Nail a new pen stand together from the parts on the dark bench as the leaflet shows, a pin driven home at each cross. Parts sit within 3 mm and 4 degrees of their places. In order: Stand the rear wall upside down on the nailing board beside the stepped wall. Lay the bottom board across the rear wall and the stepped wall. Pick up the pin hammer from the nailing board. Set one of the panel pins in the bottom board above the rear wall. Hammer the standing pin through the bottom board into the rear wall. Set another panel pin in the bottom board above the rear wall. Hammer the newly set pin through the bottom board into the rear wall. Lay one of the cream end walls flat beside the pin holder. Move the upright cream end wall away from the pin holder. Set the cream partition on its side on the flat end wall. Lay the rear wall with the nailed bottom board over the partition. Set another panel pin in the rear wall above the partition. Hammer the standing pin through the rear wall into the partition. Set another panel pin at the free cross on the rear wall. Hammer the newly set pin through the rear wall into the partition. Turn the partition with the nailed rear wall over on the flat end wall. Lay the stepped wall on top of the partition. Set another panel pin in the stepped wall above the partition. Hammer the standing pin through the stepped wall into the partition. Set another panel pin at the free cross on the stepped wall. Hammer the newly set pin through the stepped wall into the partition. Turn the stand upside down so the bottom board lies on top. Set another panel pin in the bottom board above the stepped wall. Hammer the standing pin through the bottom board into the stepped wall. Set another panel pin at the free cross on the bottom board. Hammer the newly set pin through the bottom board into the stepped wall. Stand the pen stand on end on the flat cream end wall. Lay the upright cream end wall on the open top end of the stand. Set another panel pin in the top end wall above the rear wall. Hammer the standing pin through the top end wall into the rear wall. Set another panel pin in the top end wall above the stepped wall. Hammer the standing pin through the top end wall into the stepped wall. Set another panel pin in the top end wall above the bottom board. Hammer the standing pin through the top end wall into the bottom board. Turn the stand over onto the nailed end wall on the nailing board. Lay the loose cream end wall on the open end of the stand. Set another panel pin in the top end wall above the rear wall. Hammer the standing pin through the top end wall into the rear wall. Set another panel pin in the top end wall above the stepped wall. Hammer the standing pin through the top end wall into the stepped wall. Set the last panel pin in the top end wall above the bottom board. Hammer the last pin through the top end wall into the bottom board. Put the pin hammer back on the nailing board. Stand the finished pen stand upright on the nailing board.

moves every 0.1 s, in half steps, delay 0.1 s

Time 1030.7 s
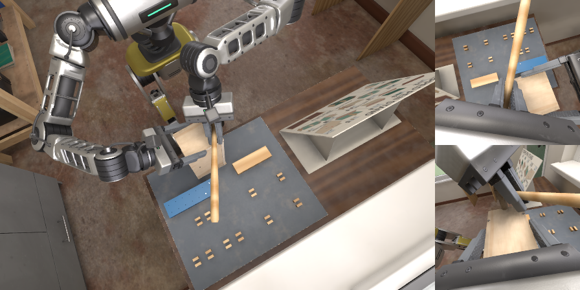C570 R477642305576546545552498414086e374642307 L491637301509589456400509498013e535600376

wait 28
L507550493
L505538493
L505528495
L503518495
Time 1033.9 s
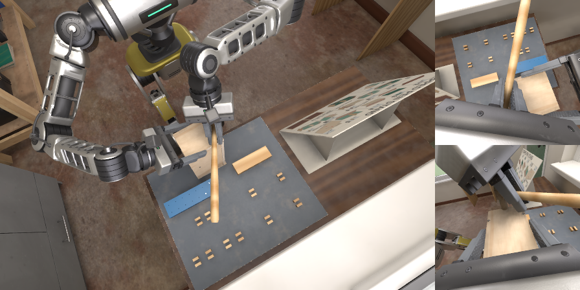C570 R477642305576546545552498414086e374642307 L491637301509589456400509498013e535600376

L501512496
L502512498
hold
L502512498
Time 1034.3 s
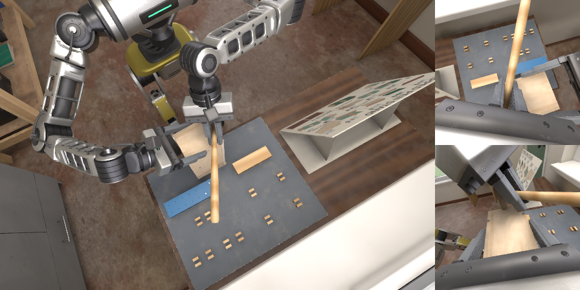C570 R477642305576546546552499415086e374642307 L491637301510589455400510498013e535600377

hold
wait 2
R500502500500500500514 L502488500
L507462505498498500500
L526440525498496500500
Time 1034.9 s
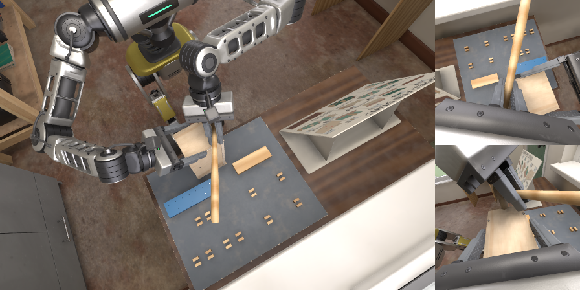C570 R477642305576545546552499415100e374642307 L491636301510589455401510498013e535600377

L547438550500492500500
L569462568500488500500
R498502498 L579486578500486500500
R482496489 L582500583502486500500
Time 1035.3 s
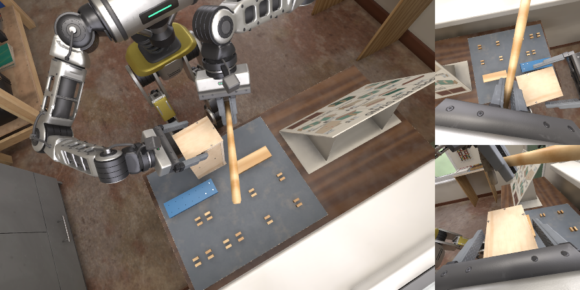C570 R477642305576545546552499415100e374642307 L502626312513588455401510491013e542595385

R459490478 L583500585502486500500
R436490464 L583500585502486500500
R420494457 L583500585502486502500
R408496451502500500500 L584500583500486502500
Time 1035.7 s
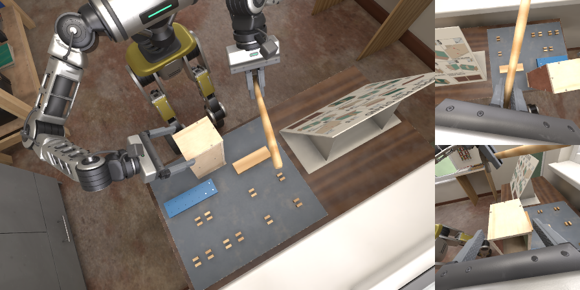C570 R467640299577546546552499414100e368640309 L520626330517588456402510481013e555597403

R410498451507502503507 L584500583500486500500
R438504468524510509500 L580500582502486500500
R471512486544518518500 L575500579502488500500
R493518497553520522500 L562500563502490500500e506506580
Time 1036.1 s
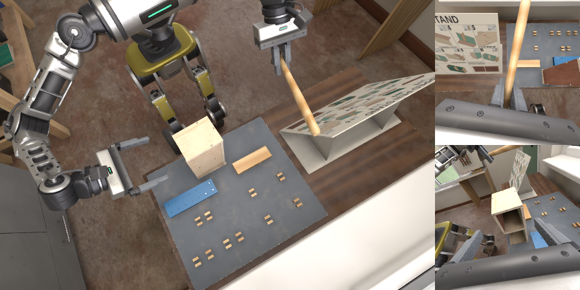C570 R452640291577543547547511412107e359636312 L537626347521588458405509472013e562601424

R505520503554520524500 L543500542500492500500
R507520505554520524500 L520500520
R509518504556520523500 L507500507
R509518504556520525500
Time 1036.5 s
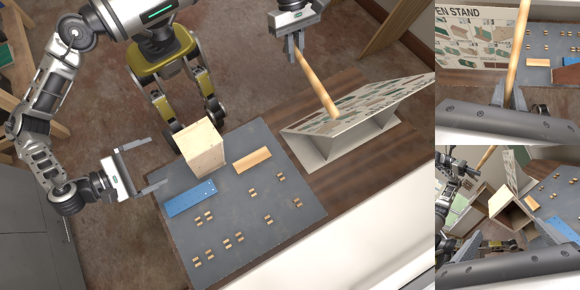C570 R452644291577536552529553420107e359637313 L545626355523588459406509468013e563603437

R509518504554518526500
R509518504554518524500
R507518505554518526500
R507518505554516526500
